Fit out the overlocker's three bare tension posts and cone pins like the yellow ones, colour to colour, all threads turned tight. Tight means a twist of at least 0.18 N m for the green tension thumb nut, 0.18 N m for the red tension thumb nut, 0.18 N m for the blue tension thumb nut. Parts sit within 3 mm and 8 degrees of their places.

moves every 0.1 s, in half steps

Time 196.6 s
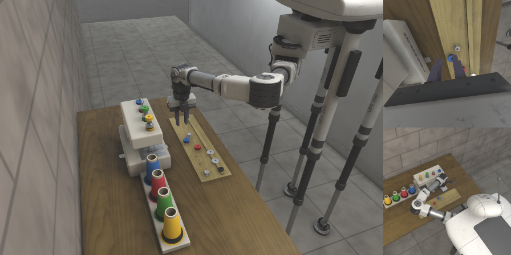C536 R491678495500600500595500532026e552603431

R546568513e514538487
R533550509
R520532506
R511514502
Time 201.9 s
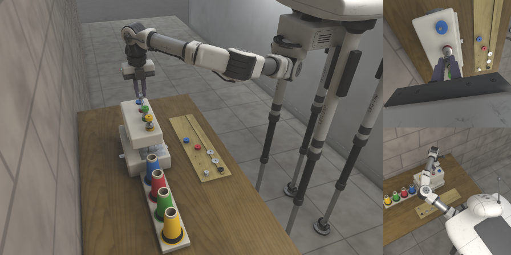C536 R451635483500600500595500532014e534589448

R500508500
R500510500
R500510500
R500510500
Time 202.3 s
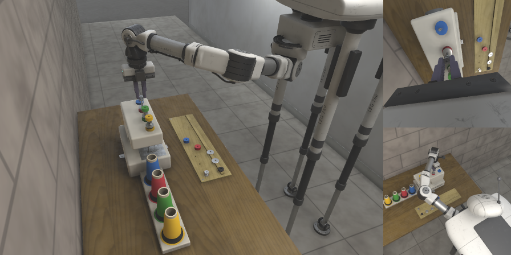C536 R451637483500600500595500532014e534590448

R500510500
R500510500
R500510500
R500510500
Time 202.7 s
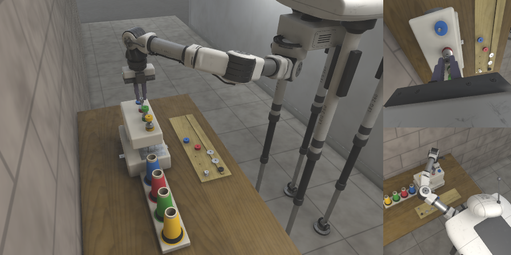C536 R451639483500600500595500532014e534591448

R500510500
R500510500
R500510500
R500510500
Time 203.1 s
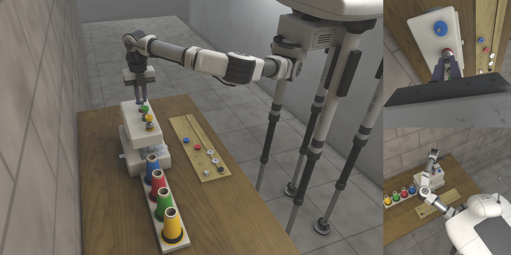C536 R451642483500600500595500532014e534592447

R500510500
R500510500
R500508500
R500506500
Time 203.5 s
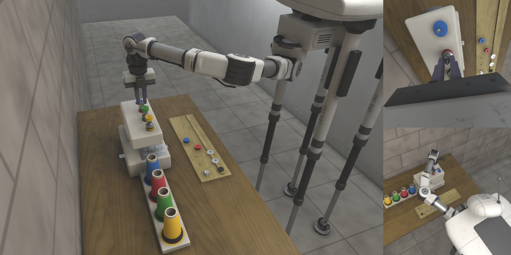C536 R451644483500600500595500532014e534593447

hold
hold
R500502500500500500510
hold
hold
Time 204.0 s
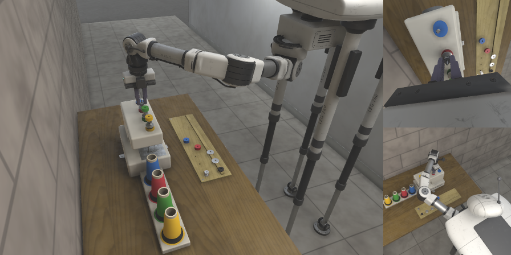C536 R451644483500600500595500532023e534593447

hold
hold
hold
R502478500
R502460500
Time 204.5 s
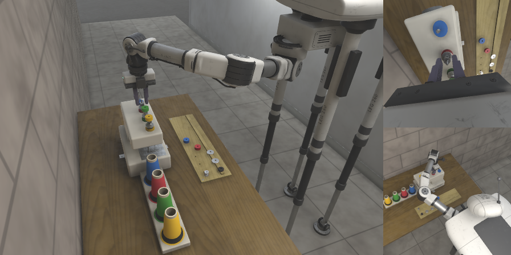C536 R451643483500600500595500532024e534592447

R506458499
R514472499500500500509
R534486495
R552496493
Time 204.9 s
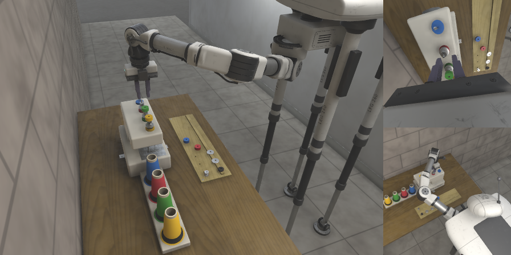C536 R455636482500600500595500532024e537589446

R550502493
R542508495
R542530495
R550552493
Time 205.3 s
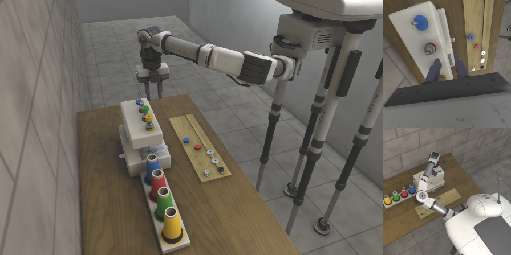C536 R465639481500600500595500532033e545589439

R560568491
R563576491
R565582490
R568582492
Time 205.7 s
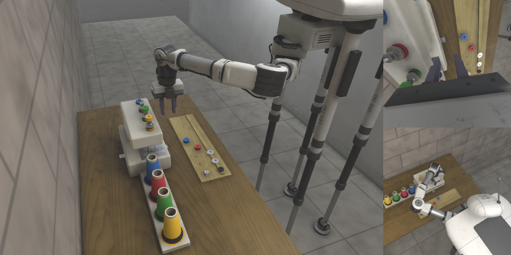C536 R479655479500600500595500532033e555595431

R568582492
R568580492
R568580492
R566580492
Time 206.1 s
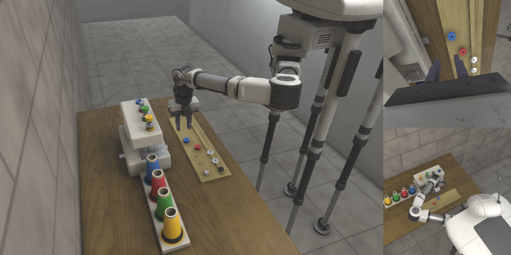C536 R493673477500600500595500532033e566602425

R560574491
R552562493
R538544494e532526489
R524528497
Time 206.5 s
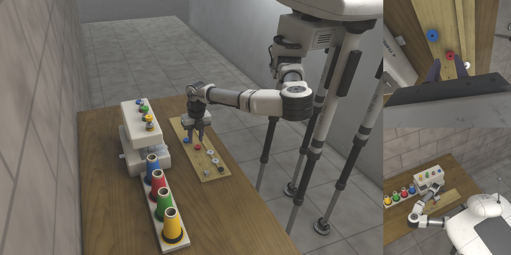C536 R505686476500600500595500532033e575609422

R512514497
hold
hold
hold
hold
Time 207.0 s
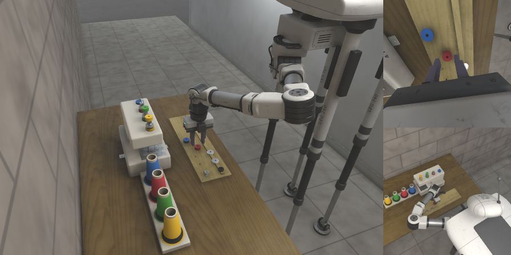C536 R506688475500600500595500532033e576610422

R500514500
R500526500
R500526500
R500518500
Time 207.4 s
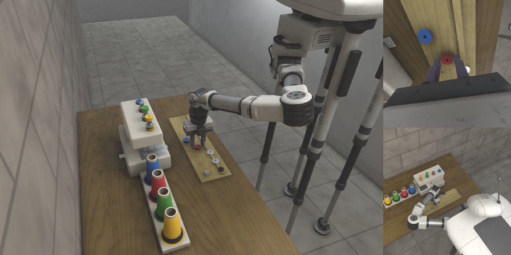C536 R506692476500600500595500532033e575612422

R500510500
hold
hold
R500500500500500500467
hold
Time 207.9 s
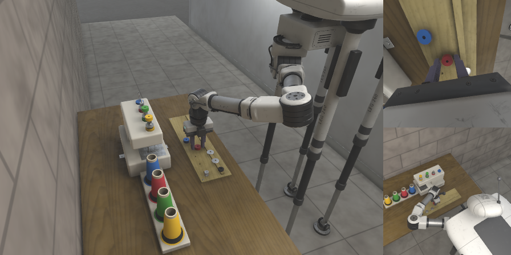C536 R506693476500600500595500532032e575612422

hold
hold
hold
hold
R498476500
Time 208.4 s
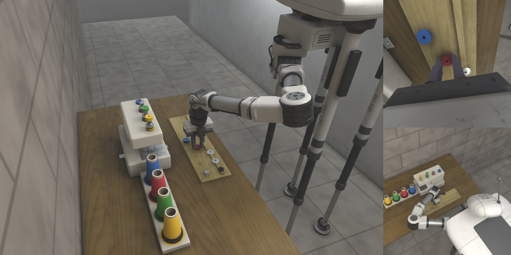C536 R506693476500600500595500532024e575612422

R492450502500498502500
R470432504500490500500
R446424507500482500500
R430418509500478500500
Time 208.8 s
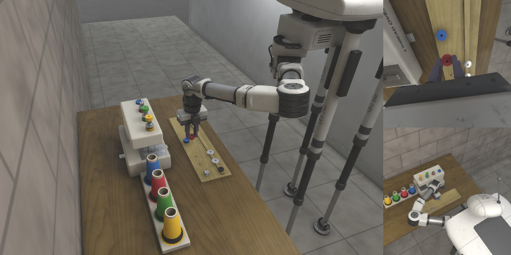C536 R498678477500600500591500541024e571606423

R428416509500478500500
R428416509500478500500
R428418509500476500500
R428420509500476500500
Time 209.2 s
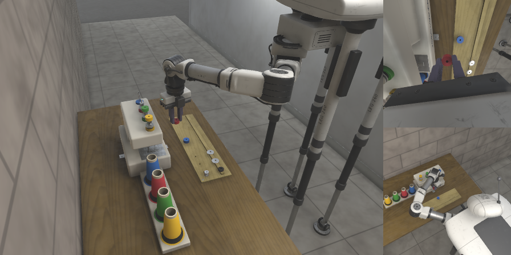C536 R482660479500600500583500556024e559597429

R430418509500478500500
R430418509500478500500
R430420509500478502500
R435426510498480502500
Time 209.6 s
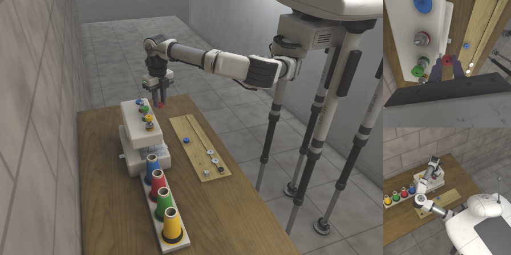C536 R467642481500600500572500569024e548590437

R440436509498482500500
R452458506500484500500
R462478504500486500500
R460492504500486502500
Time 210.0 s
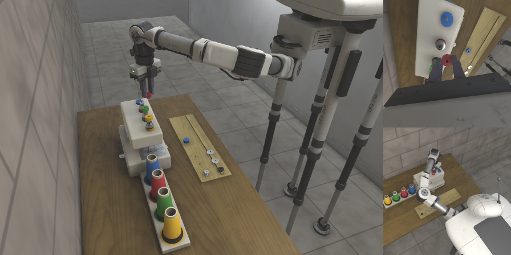C536 R457634482500600500564500577024e540585445

R456498505500486502500
R468510503500490500500
R484516501
R496512501
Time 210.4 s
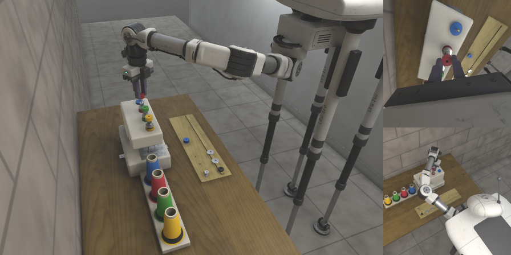C536 R451636483500600500559500581024e534587449

hold
R500500500
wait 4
R500502500
R500506500
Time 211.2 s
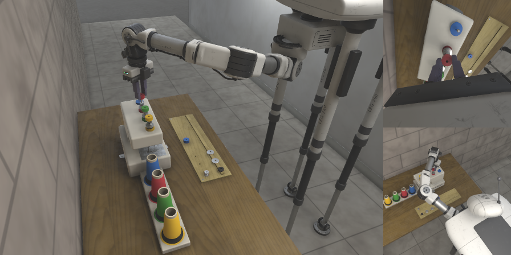C536 R451636483500600500559500581024e534587448

R500508500
R500510500
R500512500
R500512500
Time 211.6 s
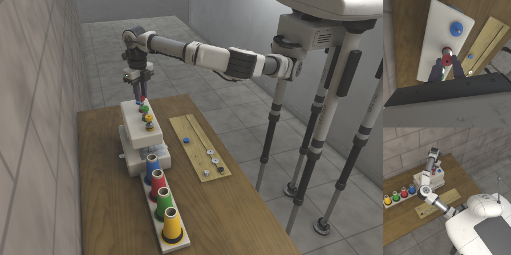C536 R451639483500600500559500581024e534588448

R500510500
R500508500
hold
hold
R500500500
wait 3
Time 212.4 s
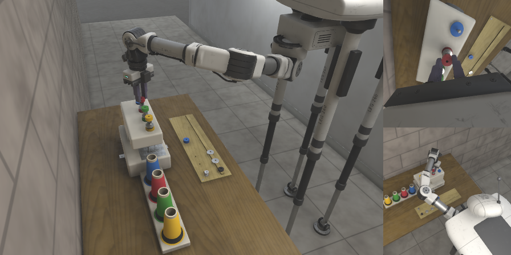C536 R451640483500600500559500581024e534588448

R500502500500526500510
R500504500500554500500
R500504500500578500500
R500502500500594500500
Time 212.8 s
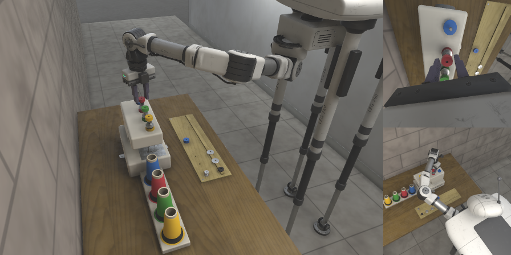C536 R451640483500600500583500555034e534590447

R500500500498602500500
R500500500500604500490
R500500500500604500500
R498500500500604500500
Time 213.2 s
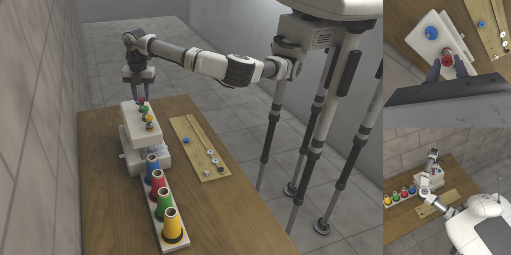C536 R451640483500600500598500482034e533594447

R500500500500604500500
R500500500498602500500
R500500500498602502500
R500500500500604500500
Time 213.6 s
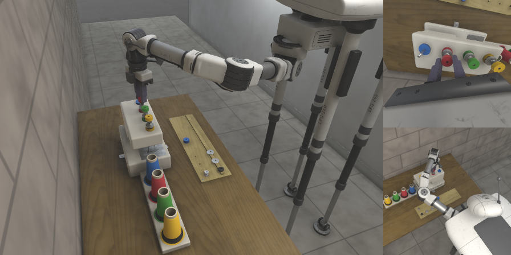C536 R451640483500600500558500419026e533596446

R500500500500604500500
R500500500500602500500
R500500500500588500500
R500500500500562500507
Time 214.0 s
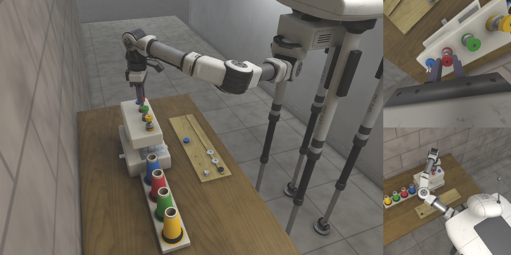C536 R451640483500600501490501401026e532599446

R500500500500510500500
R500500500500458500500
R500500500500420500500
R500500500500398500500
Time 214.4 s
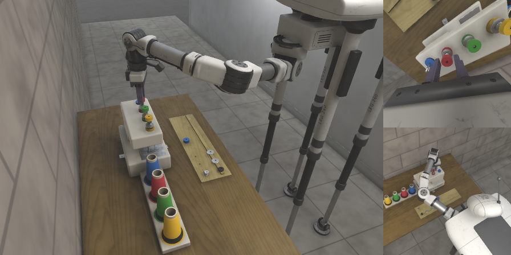C536 R451640483500600500510500401033e532598446

R500500500500390500500
R500498500500390500500
R500498500500390500500
R500500500502390500500
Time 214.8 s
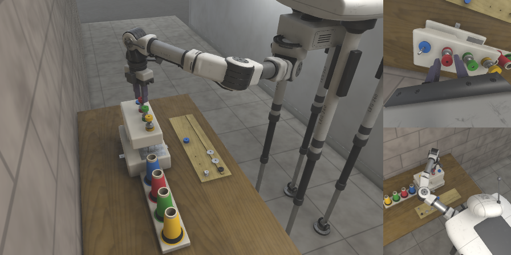C536 R451640483500600500580500439033e533595447

R500500500502390500500
R500500498500388500500
R500500500500388500500
R500500500500390500500
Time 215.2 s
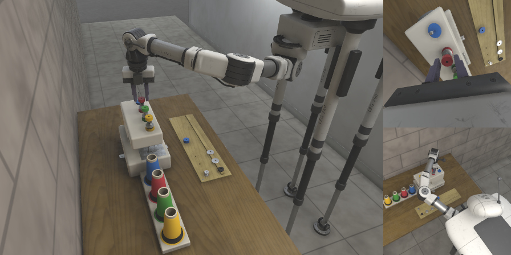C536 R451640483500600500598500518033e533592447

R500498500500390500500
R500500500502390502500
R500500500502390502500
R500500500500390500500
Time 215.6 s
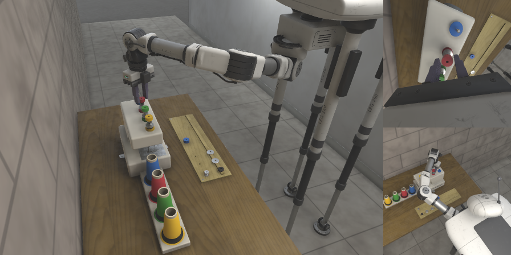C536 R451640482500600500554500584033e534588448

R500498500500390500500
R500498500500388500500
R500500500502388500500
R500500500502390500500e502504498
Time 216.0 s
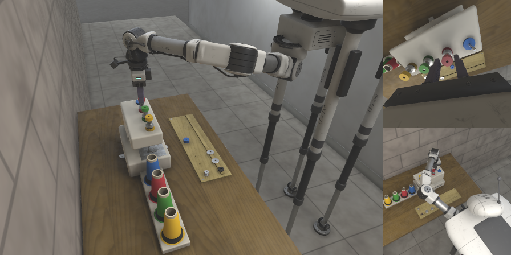C536 R451640483500600500475500597033e535584449

R500500500500390500500
R500502500500390500500e500496502
R500498502500390500500e498506498
R500498500502390500500
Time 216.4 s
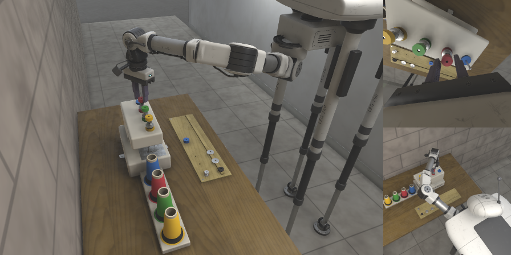C536 R451640483500600500412500548033e535585449

R500500500502388500500e500496502
R500500500500388500500e500506498
R500500500500390500500
R500500500500394500491
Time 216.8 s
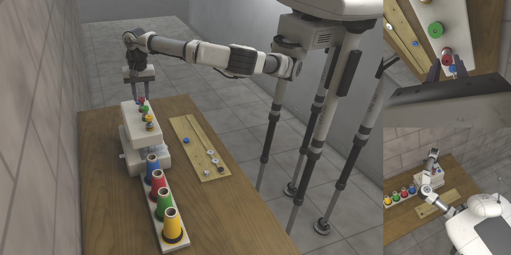C536 R451640483500600500405500468033e535585449

R500500500500408500500
R500500500500428500500
R500500500502460500500
R500498500502486500500
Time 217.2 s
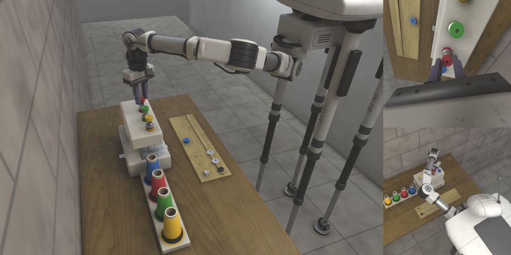C536 R451640483500600500434500425026e535582450

R500498500500498500500
hold
hold
hold
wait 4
